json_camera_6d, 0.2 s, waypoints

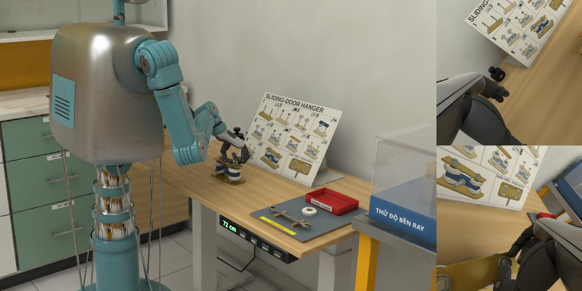R 62 72 2007, -1 95 31, 97 8 -23, 8, tips 18 30 106, 18 64 108, 6 43 74. L -161 -87 2256, 0 95 31, -96 9 -27, 96, tips 15 12 123, 21 -106 124, 4 -106 125. Base. Camera 749, 0 -95 -31
{"right": {"position": [0.062, 0.072, 2.007], "rotation": [0.239, -0.301, 0.923, 0.971, 0.080, -0.225], "gripper": 0.008, "thumb": [0.018, 0.030, 0.106], "index": [0.018, 0.064, 0.108], "middle": [0.006, 0.043, 0.074]}, "left": {"position": [-0.161, -0.087, 2.256], "rotation": [0.285, 0.294, -0.912, -0.959, 0.088, -0.271], "gripper": 0.096, "thumb": [0.015, 0.012, 0.123], "index": [0.021, -0.106, 0.124], "middle": [0.004, -0.106, 0.125]}, "base": [0.000, 0.000, 0.000]}

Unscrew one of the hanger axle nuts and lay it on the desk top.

{"right": {"position": [0.062, 0.071, 2.006], "rotation": [0.241, -0.293, 0.925, 0.971, 0.074, -0.229], "gripper": 0.005, "thumb": [0.018, 0.034, 0.106], "index": [0.018, 0.060, 0.108], "middle": [0.006, 0.043, 0.074]}, "left": {"position": [-0.160, -0.087, 2.256], "rotation": [0.295, 0.293, -0.909, -0.955, 0.086, -0.283], "gripper": 0.096, "thumb": [0.015, 0.012, 0.123], "index": [0.021, -0.106, 0.124], "middle": [0.004, -0.106, 0.125]}, "base": [-0.001, 0.000, 0.000]}
